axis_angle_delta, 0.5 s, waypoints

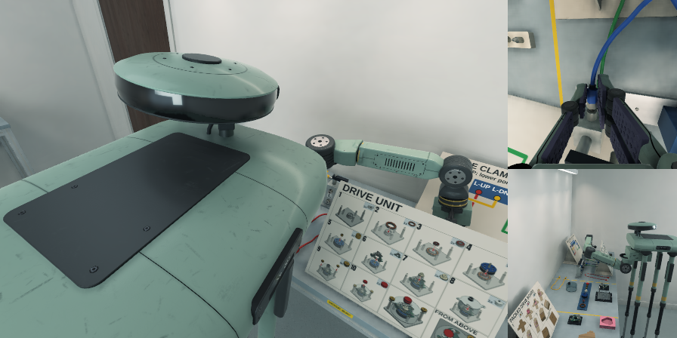R 556 -511 94, -4 -29 -96, 9 95 -29, 13. Base. Camera -178 -252 681, 72 42 -55, 51 -86 2

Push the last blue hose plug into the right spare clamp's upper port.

position: 1.0 -0.1 0.0; rotation: -0.32 -0.77 -0.56 0.5; gripper: 0.7
base: 0.0 0.0 0.0
